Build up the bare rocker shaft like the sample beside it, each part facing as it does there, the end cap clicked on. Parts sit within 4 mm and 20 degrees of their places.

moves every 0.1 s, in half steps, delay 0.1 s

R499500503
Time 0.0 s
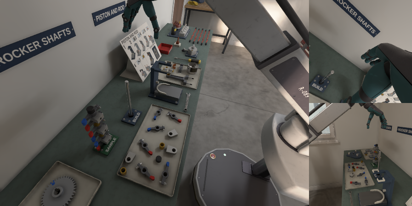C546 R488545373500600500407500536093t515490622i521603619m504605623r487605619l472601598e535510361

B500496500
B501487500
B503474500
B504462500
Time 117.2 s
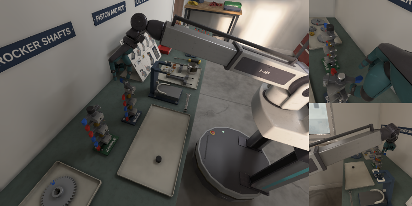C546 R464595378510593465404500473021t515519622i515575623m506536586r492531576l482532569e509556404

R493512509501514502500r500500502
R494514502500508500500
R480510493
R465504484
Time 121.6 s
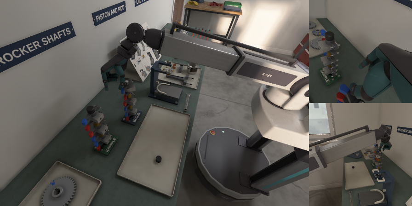C546 R458598363506593464401500483020t515520622i515575623m507536587r492532578l481532571e507558389

R515466511500508500500t500498500i500502500
R524466518500514500500
R531472524500518500500
R535480529500520500500
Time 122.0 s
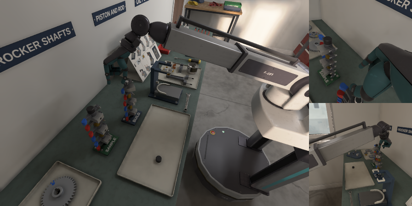C546 R462590365503593464400500492022t515519622i515576623m507536587r492532578l481532571e511553389

R534492532500522500500
R530506531500522500500
R524522527500520500500
R519530520500516500500
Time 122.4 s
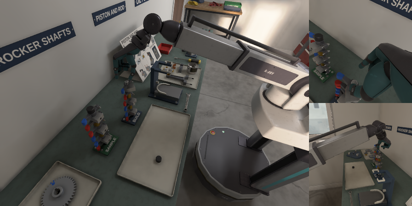C546 R469590372497593464400499508022t515519622i515576623m507536587r492532578l481532571e522552390

R511528513500512500500
R505524502499510498500
R501520491
R499516487500502500500
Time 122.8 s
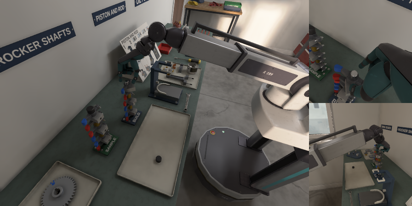C546 R471596373494593464401500517022t515519622i515576623m507536587r492532578l481532571e526557390

R500508494
R500502500
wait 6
R500500500t500503500i500490499
Rt500506500i500487499
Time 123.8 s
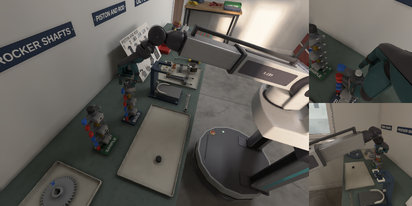C546 R471598371494593464402500517022t515519622i515576623m507536587r492532578l481532571e527559388

Rt500509500i500491499
Rt500510500
Rt500501499r500500499l501500500
Rt500504498i501493499m500499497r500499497l501500498
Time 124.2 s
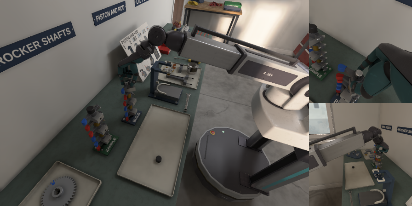C546 R471598371494593464402500517010t515526622i515566623m507536587r492532578l481532571e527559388

Rt501510496i502487497m500498496r500499496l502499496
Rt501512496i502487497m500498496r500499496
Rt501513496i502486497m500498496r500499496l502499496
R501498502i502487497m500498496r500499496l501499496
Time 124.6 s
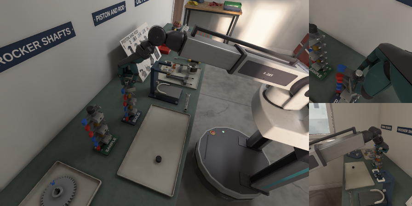C546 R471598371494593464402500517008t515526621i516564622m507534583r492531575l483531567e527559387

Rm500499496r500499496l501499496
Rm500499496r500499496l501500496
Rt502512497m500499496r500499496l501500496
Rm500499496r500499496
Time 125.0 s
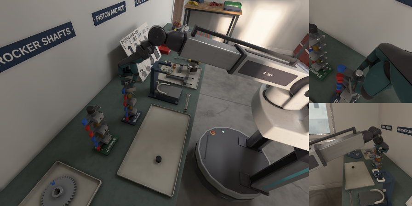C546 R471598371494593464402500517007t515527621i516564622m507533578r492529571l483530562e527559387

R501496502m500499496r500499496l500500497
R501478502m500499496r500500496
R501458502
R501452502m500500497r499500497
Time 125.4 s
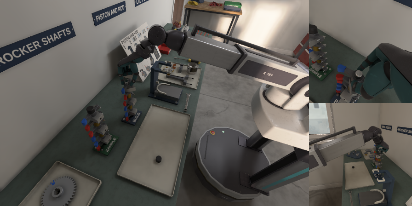C546 R471596371493593464402500517006t515526621i516564622m507532574r492528566l483530558e527558387

R501456502
R501472502
hold
hold
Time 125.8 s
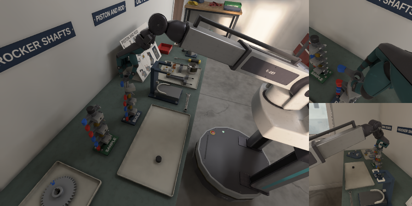C546 R471588371494593464402500517006t515526621i516564622m507532571r492528565l483530557e526550387

hold
R507490502
R518484497
R538494492
